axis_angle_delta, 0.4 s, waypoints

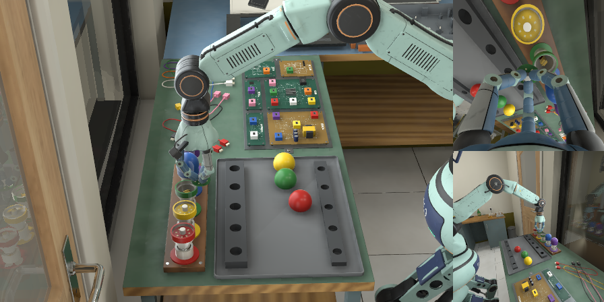R 596 2 127, -1 0 -100, 53 -85 0, 8, tips 0 -13 146, 9 5 146, -11 6 146. Base. Camera 504 1289 1061, 2 -83 -56, -100 0 -3

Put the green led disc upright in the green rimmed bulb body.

position: 3.5 -1.1 -1.5; rotation: -0.16 -0.99 -0.04 0.5; gripper: 0.0; thumb: 0.0 0.8 -0.3; index: -1.0 -0.6 -0.6; middle: 1.0 -0.6 -0.5
